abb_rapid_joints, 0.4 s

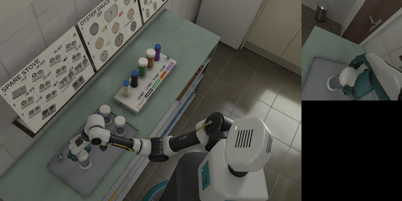R joints 36 -2 85 18 -90 -30, 592 -154 190, 0 0 -100, 82 58 0, 51, tips 15 12 124, 24 78 125, 6 78 125, -9 40 59, -21 40 54. Torso joints 452. Base. Camera 342 289 1485, -5 -51 -86, -100 -3 8
MoveAbsJ [35.8,-2.1,85.5,18.0,-89.5,-29.7], vmax, fine, tool0;
g_MoveTo 50.8;
Set_thumb [15.4,12.5,124.1];
Set_index [24.0,78.2,125.3];
Set_middle [6.0,78.4,125.1];
Set_ring [-9.5,40.0,59.5];
Set_little [-21.0,39.8,53.6];
Set_torso [451.5];
Set_base [0.0,0.0,0.0];

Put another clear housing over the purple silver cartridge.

MoveAbsJ [38.0,10.4,93.8,29.8,-98.8,-24.1], vmax, fine, tool0;
g_MoveTo 36.4;
Set_thumb [16.5,33.4,121.1];
Set_index [22.8,67.4,124.0];
Set_middle [6.1,68.1,122.8];
Set_ring [-9.5,40.6,57.4];
Set_little [-21.1,40.9,51.3];
Set_base [0.0,0.1,0.0];
